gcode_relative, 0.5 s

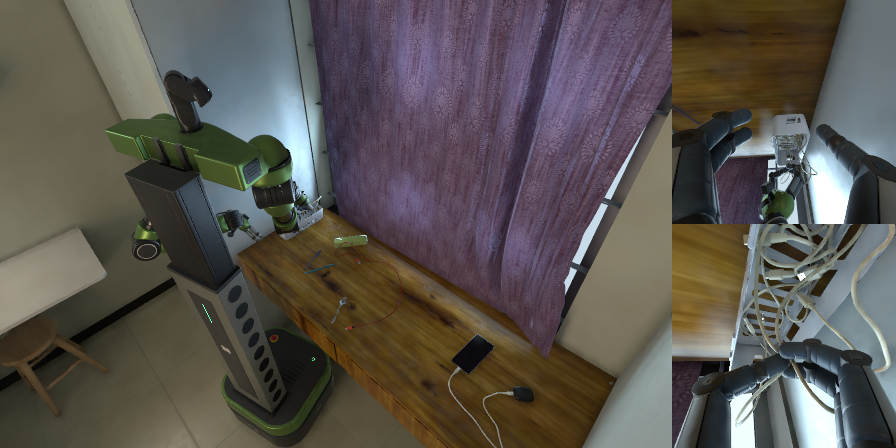R 606 143 95, 40 28 -87, -21 96 21, 0, tips 0 -4 128, 12 4 129, -12 3 130. L 304 212 141, 46 -8 -89, 37 92 10, 70, tips 0 44 144, 12 -43 145, -12 -43 145. Base. Camera -585 -914 1279, 63 45 -64, 52 -85 -9

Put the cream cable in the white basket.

T1 G91 G1 X4.4 Y-0.2 Z-19.3 A-0.2 B-0.3 C1.1 S0.0
T2 G91 G1 X0.0 Y0.0 Z0.0 A0.0 B0.0 C0.0 S69.9
